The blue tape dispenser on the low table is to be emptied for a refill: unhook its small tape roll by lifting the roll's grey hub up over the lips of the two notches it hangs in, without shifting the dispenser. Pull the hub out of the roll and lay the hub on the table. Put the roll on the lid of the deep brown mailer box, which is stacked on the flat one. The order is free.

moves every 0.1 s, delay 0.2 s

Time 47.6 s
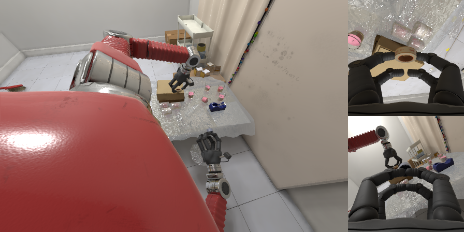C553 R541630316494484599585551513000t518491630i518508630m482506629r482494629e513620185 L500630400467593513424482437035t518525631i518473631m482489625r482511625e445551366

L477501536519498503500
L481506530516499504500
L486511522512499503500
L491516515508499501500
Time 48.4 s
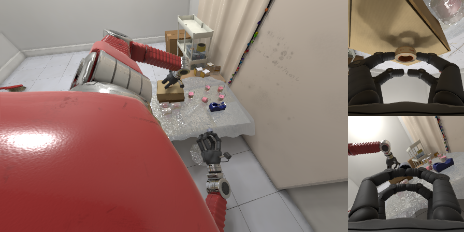C553 R541630316494485599585551513000t518491630i518508630m482506629r482494629e513620185 L488638420460582541428500430035t518525631i518473631m482489625r482511625e445551365

hold
hold
hold
hold
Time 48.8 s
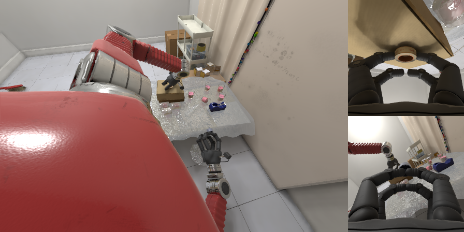C553 R541630316494484599585551513000t518491630i518508630m482506629r482494629e513620185 L488640420460582541428500430035t518525631i518473631m482489625r482511625e448549367

L499500500
L499501500
L500501500
hold
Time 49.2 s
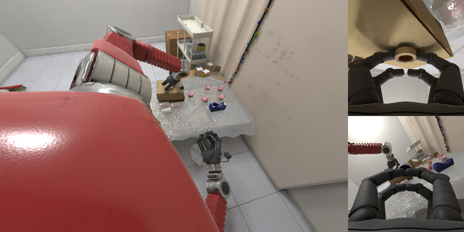C553 R541630316494484599585551513000t518491630i518508630m482506629r482494629e513620185 L488641420460582541428500430035t518525631i518473631m482489625r482511625e448549367

L500500500
L499499500
hold
hold
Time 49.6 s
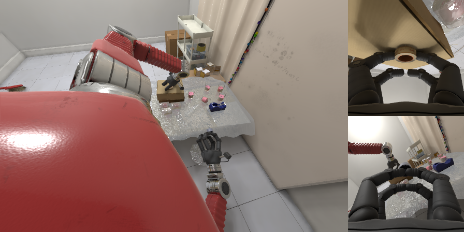C553 R541630316494484599585551513000t518491630i518508630m482506629r482494629e513620185 L488641420460582541428500430035t518524631i518473631m482489625r482511625e448549367

hold
hold
hold
L500498500
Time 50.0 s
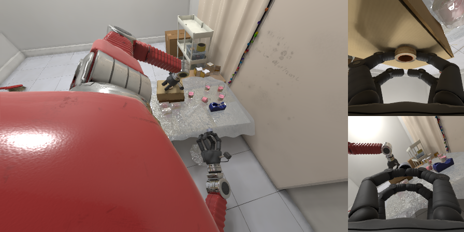C553 R541630316494484599585551513000t518491630i518508630m482506629r482494629e513620185 L488641420460582541428500430035t518524631i518473631m482489625r482511625e448549367

Lt500491496i500513496
Lt500497499i500505499
Lt500501500i500501500
Li500500499m500499500r500501500
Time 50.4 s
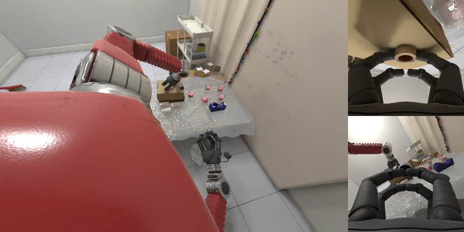C553 R541630316494484599585551513000t518491630i518508630m482506629r482494629e513620185 L488641420460582541428500430036t518525631i518473631m482489625r482511625e448549367

Lt500501499i500500499m500498500r500502500
Li500499499
Lt500503499i500497499m500496500r500504500
Lt500505500i500493503m500490502r500510502
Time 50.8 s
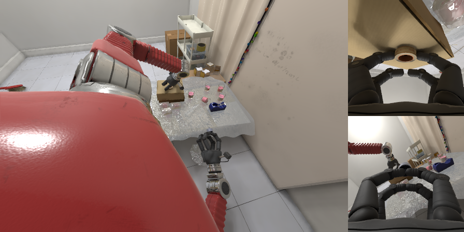C553 R541630316494484599585551513000t518491630i518508630m482506629r482494629e513620185 L488641420460582541428500430039t518527631i518471631m482488625r482512625e448549367

Lt500507500i500491508m500484504r500516504
Lt500503500i500494506m500485504r500515504
L499499499i500495505m500489503r500511503
L498497499i500494504m500495502r500506502
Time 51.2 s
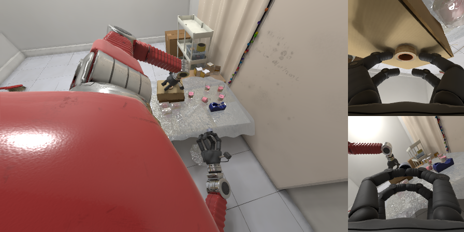C553 R541630316494484599585551513000t518491630i518508630m482506629r482494629e513620185 L489641420460582541428500430049t518532631i518467634m482477628r482523628e448549367

L498493499t500499500i500493504
L500487499m500499501
L502480497i500500499
L505475493496501500500i500503496
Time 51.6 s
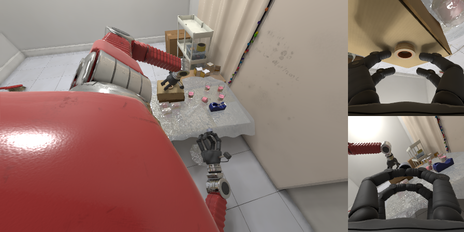C553 R541630316494484599585551513000t518491630i518508630m482506629r482494629e513620185 L488639420460582541428500430054t518532631i518461639m482469630r482531630e447550366

L507474488491502499500i500505495
L511476482487502498500i500504495
L513481475484502497500i500503496
L516486471483502497500i500503497
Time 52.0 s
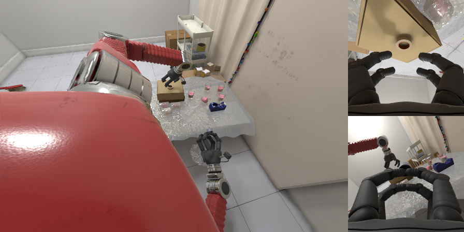C553 R541630316494484599585551513000t518491630i518508630m482506629r482494629e513620185 L491629415462586534427495432050t518531631i518465635m482469630r482531630e442552364

L515491472485502497500i500502498
L509495482490501499500
hold
Rt500508496i500486491 L500499500499500500500
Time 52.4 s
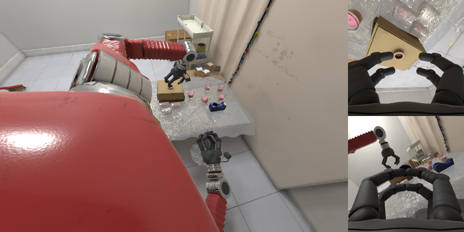C553 R541630316494484599585551513000t518491630i518508630m482506629r482494629e513620185 L498624403467593515424484437047t518532631i518468631m482469630r482531630e442552364

hold
L500498499t500499500i500502500m500502500r500499500
L502498495498500499500t500496500i500505500m500504500r500496500
L506498490496501499500
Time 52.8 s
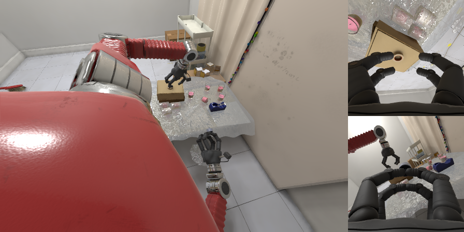C553 R541630316494484599585551513000t518492630i518508630m482506629r482494629e513620185 L498624403467593513424482437047t518531631i518469631m482469630r482531630e443552365

L512497481492501499500t500498500i500501500m500501500r500499500
L519495472488502498500t500497499i500503499m500504499r500497499e511490506
L523495465484502497500t500499500i500501500m500501500r500499500e514487507
L525495461482503496500i500504499m500503499r500497499e518484508
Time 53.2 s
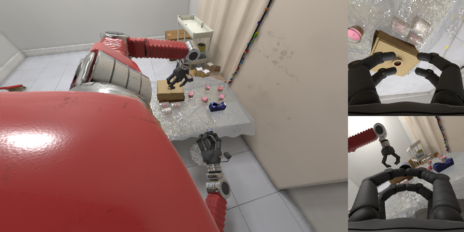C553 R541630316494484599585551513000t518492630i518508630m482506629r482494629e513620185 L504623395469595503423477441039t518528630i518472631m482472630r482528630e446550366

L527494459481503496500i500500501m500499501r500500501
L526495459481502496500i500499500
L527495458481502496500
L526494459481503496500e535462505
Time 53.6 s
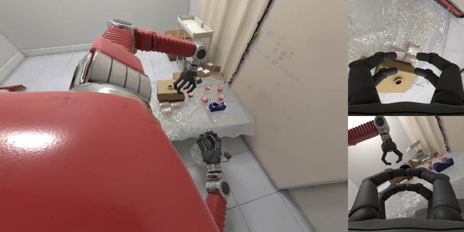C553 R541630316494485599585551513000t518492630i518508630m482506629r482494629e513620185 L514622379473595482419467451036t518527631i518474631m482474630r482527630e452544369

L527494460481503496500e537468504
L527496460481502496500
L527496459481502496500
L527495459481502495500
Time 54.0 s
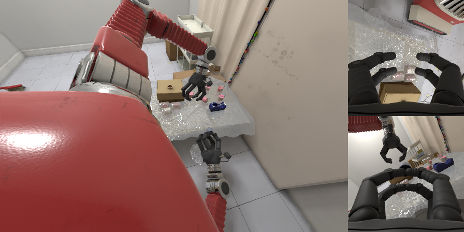C553 R541629316494484599585551513000t518492630i518508630m482506629r482494629e513620185 L525620361476588458416460464038t518527631i518473630m482473631r482527631e467528372

L527496458481502495500
L526496458482502496500
L522500461484502496500
L517504464486502497500
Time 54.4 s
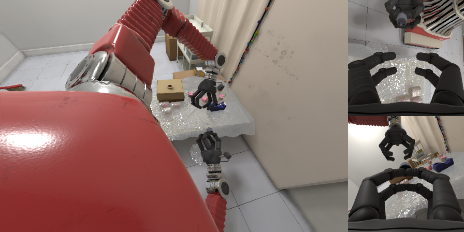C553 R541629316494485599585551513000t518492630i518508630m482506629r482494629e513620184 L538618340479573435412456480038t518527631i518473630m482473631r482527631e486524371

L508511469491501498500
L500516474
L496514482
L497509489
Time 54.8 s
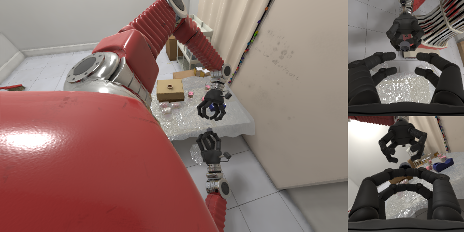C553 R541629316494485599585551513000t518492630i518508630m482506629r482494629e513620184 L543621327479564426411457488038t518527631i518473630m482473631r482527631e494527370

L498505494
hold
hold
hold
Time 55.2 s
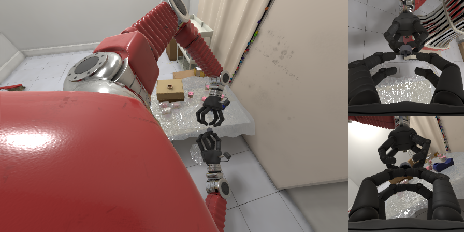C553 R541629316494484599585551513000t518492630i518508630m482506629r482494629e513620184 L542625323479564426411457488038t518527631i518473630m482473631r482527631e496529369

L499500497
L498503494
L497505492
L497506492
L497506492
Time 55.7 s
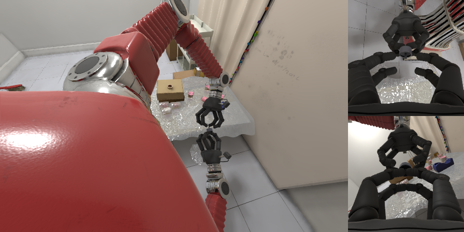C553 R541629316494484599585551513000t518492630i518508630m482506629r482494629e513620184 L541626321479564426411457488038t518527631i518473630m482473631r482527631e496530369

L498504493
L499502496
hold
hold
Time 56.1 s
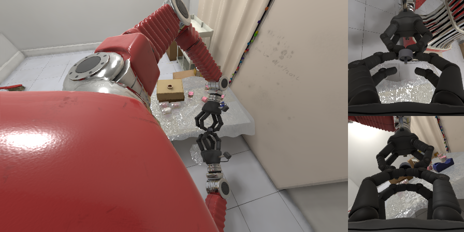C553 R541629316494484599585551513000t518492630i518508630m482506629r482494629e513620184 L541629318479564426411457488038t518527631i518473630m482473631r482527631e497531369

Lt500498500i500502500m500502500r500498500
Lt500495500i500505500m500506500r500495500
Lt500491500i500508500m500509500r500491500
Lt500489500i500511500m500511500r500489500
Li500511500m500505500r500489500
Lt500505500i500499500m500506500r500495500
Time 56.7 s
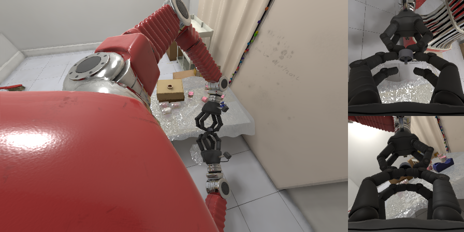C553 R541629316494484599585551513000t518492630i518508630m482506629r482494629e513620184 L541629318479564426411457488026t518521631i518478631m482479631r482521631e497531369

Lt500504498i500503498m500501499r500500499
Lt500499497i500507496m500506497r500497497
Lt500494496i500512494m500509494r500492495
Lt500492497i500514494m500511494r500489495
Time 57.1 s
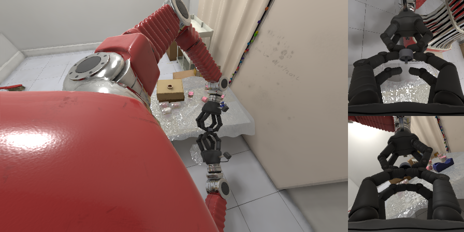C553 R541629316494484599585551513000t518491630i518508630m482506629r482494629e513620184 L541629318480564426411457488026t518522630i518480631m482485631r482515630e497531369

Li500513494r500492496
Lt500491497i500515494m500506498r500493498
Lr500495499
hold
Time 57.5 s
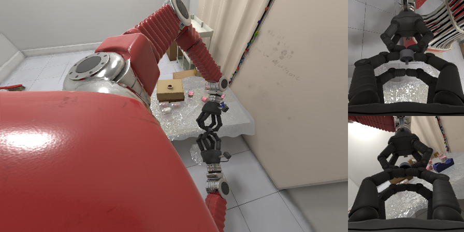C553 R541629316494484599585551513000t518491630i518507630m482506629r482494629e513620184 L541629318479564426411457488022t518520630i518482630m482494625r482507626e497531369

hold
Rt500506496i500489493m500490495r500510495
Rt500502499i500496498m500497498r500503498
Rt500499500i500501500m500501500r500499500
hold
Rt500499500i500501500m500501500r500499500
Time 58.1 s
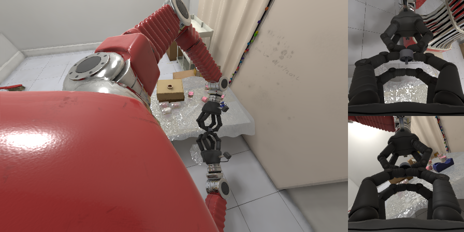C553 R541629316494484599585551513000t518491630i518507630m482506629r482494629e513620184 L541629318479564426411457488021t518519630i518482631m482494626r482506627e497531369

Ri500501500m500501500r500499500
Rt500497500i500504500m500503500r500497500
Rt500494500i500508500m500507500r500493500
Rt500493500i500509500
Rt500496500i500508501m500505501r500495501
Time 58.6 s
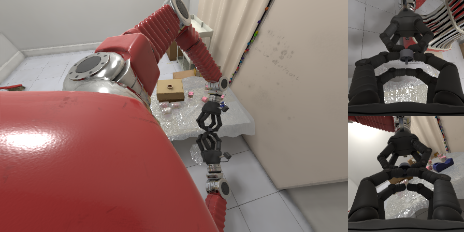C553 R541629316494484599585551513006t518488631i518510630m482509630r482491630e513620184 L541629318479564426411457488021t518519630i518482631m482494626r482506627e497531369

Rt500498500i500506501m500503501r500497501
hold
Ri500502501 L500498501
R500499496t500501500 L499497505
R500500490t500502500i500499500 L497498511
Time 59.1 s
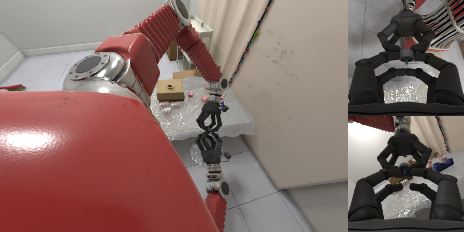C553 R541629316494484599585551513020t518482630i518518630m482515630r482485630e513620184 L541629318479564426411457488021t518519630i518482631m482494626r482506627e497531369

R500502481i500497500 L489503519504500498500
R501502475 L481508525509500496500
R501503471i500497500 L472513528514501495500
R501503471 L465518528517501495500
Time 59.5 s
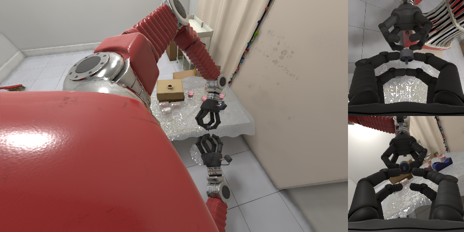C553 R541630310494485599585551513017t518484631i518518631m482515630r482485630e512622177 L537631325481567428410459486021t518519630i518482631m482494626r482506627e491530370

R501502479 L463520526518501494500
R500501487 L464520526518501493500
R500499494 L469517522516501494500e451513499
L474514518513501496500
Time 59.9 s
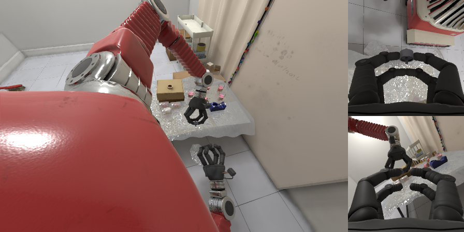C553 R542632300494485599585551513015t518484631i518516631m482515630r482485630e510622170 L523639337486584447407471479021t518519630i518482631m482494626r482506627e471531372

L477512516512501496500e445536489
R499500500 L473516518514501496500e441540482
L465518524517500495500e440531476
L464519526518500495500
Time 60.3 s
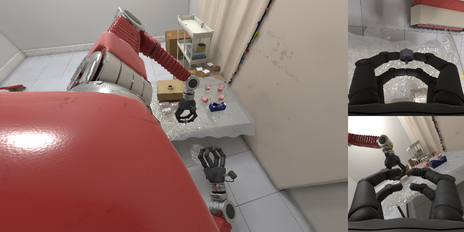C553 R542633299494484599585551513015t518484631i518515631m482515630r482485630e510622169 L512648345493593465405483475021t518519630i518482631m482494626r482506627e447546367

L465521525517501495500
L475521518513501496500
L483521512509501497500
L490522507
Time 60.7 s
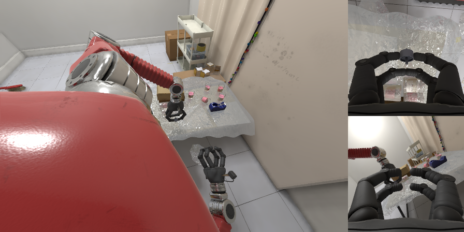C553 R542633299494484599585551513015t518484631i518515631m482515630r482485630e510622169 L498657356500599488404497473021t518519630i518482631m482494626r482506627e429552358

L495522503503500499500
L498520502
L499515500
L500507500
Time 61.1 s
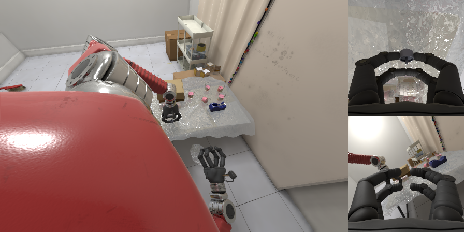C553 R542633299494485599585551513015t518484631i518515631m482515630r482485630e510622169 L494666359502600494404500474021t518519630i518482631m482494626r482506627e430554358

hold
hold
hold
L499499500e503498502
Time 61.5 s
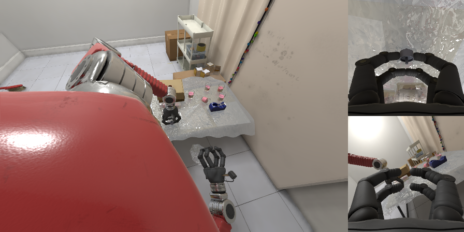C553 R542633299494484599585551513015t518484631i518515631m482515630r482485630e510622169 L494670359502600495404501474021t518519630i518482631m482494626r482506627e432556358

L499500500
L500501500
L500501500i500516492m500505498
L500501500
L500501500
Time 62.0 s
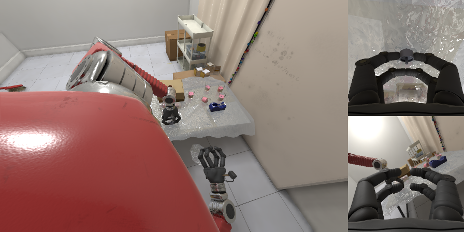C553 R542633299494484599585551513015t518484631i518515631m482515630r482485630e510622170 L494671359502600495404501473021t518519630i518482631m482494626r482506627e433556359

L500501500
L500501500
L499501500
L499501500
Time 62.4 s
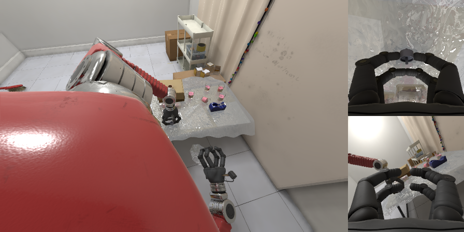C553 R542633299494484599585551513015t518484631i518515631m482515630r482485630e510622170 L495672359502600495404501474021t518519630i518482631m482494627r482506627e433557359

L500498500
hold
hold
hold
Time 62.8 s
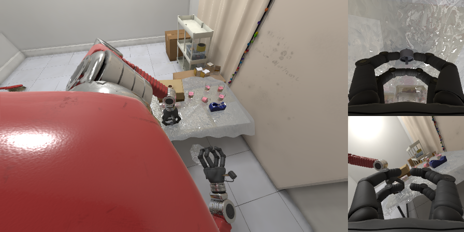C553 R542633299494484599585551513015t518484631i518515631m482515630r482485630e510622169 L495672359502600495404501474021t518519630i518482631m482494627r482506627e433557359

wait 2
L499499500
L499498500t500494497i500512494m500503498r500497498
Lt500498499i500504498m500501499r500499499
Lt500501500i500500501m500499500r500501500
Li500499500
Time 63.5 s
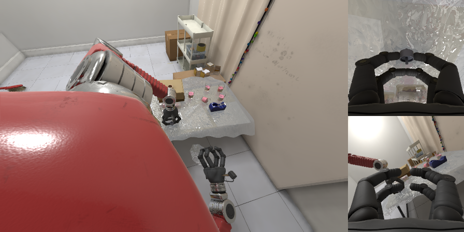C553 R542633299494484599585551513015t518484631i518515631m482515630r482485630e510622169 L495672359502600495404501474021t518520630i518482631m482494627r482506627e433557359

Lt500501500m500499500r500501500
Li500499499m500499500r500501500
Lt500503500i500497500m500497500r500503500
Lt500506501i500494499m500491501r500509501
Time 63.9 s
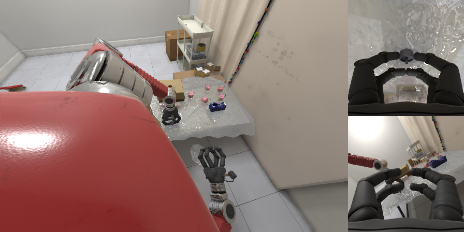C553 R542633299494484599585551513015t518484631i518515631m482515630r482485630e510622169 L494672359502600495404501474025t518521630i518480632m482493627r482508628e433557359

Lt500508500i500491499m500484502r500516502
Lt500505500i500494499m500485503r500515502
Lt500501500i500497500m500489503r500511502
L500495500t500498500i500501500
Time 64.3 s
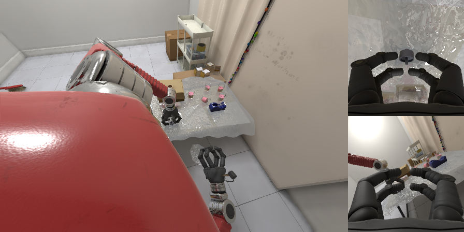C553 R542633299494484599585551513015t518484631i518515631m482515630r482485630e510622169 L494672359502600495404501474035t518527631i518475631m482485628r482515629e433557359

L500491499m500497501
L500485499
L499479500
L498472502
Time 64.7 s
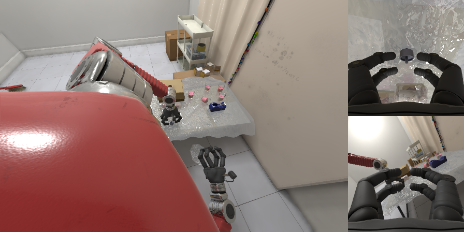C553 R542633299494484599585551513015t518484631i518515631m482515630r482485630e510622169 L495670359502600495404501474038t518527631i518473631m482475631r482526630e433556359

L498467504
L499467505
L499470505
L498476505
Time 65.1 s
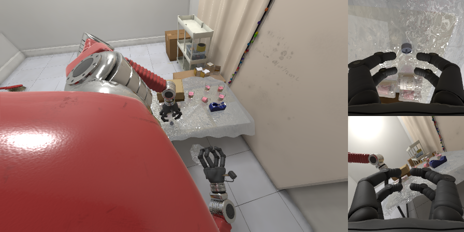C553 R542633299494484599585551513015t518484631i518515631m482515630r482485630e510622170 L494657360502600495404501473037t518527631i518473630m482474631r482526630e425551355

L498485503
L500492502
L500497501
hold
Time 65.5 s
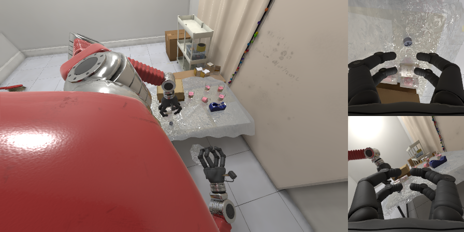C553 R542633299494484599585551513015t518484631i518515631m482515630r482485630e510622170 L493649362502600495404501474037t518527631i518474630m482474631r482526630e421550353

hold
hold
hold
hold
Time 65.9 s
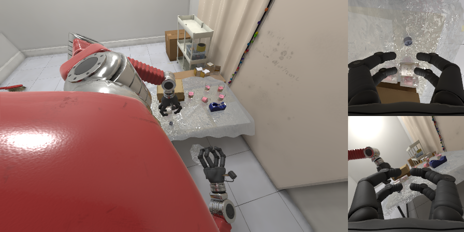C553 R542633299494484599585551513015t518484631i518515631m482515630r482485630e510622170 L493649362502600495404501474037t518527631i518474630m482474631r482526630e421550353

hold
hold
hold
hold
